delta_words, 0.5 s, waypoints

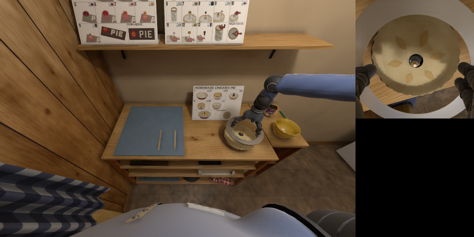R 468 691 508, 0 100 0, 92 0 -39, 141, tips 0 -79 178, 15 85 178, -15 85 178. Base. Head 0 49. Camera 840, 0 75 66, 100 1 0

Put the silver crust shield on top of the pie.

R right 3 down 2 near 1 tipaway 0 open 11t500472488i500525489m500521491 B500500500 E500500
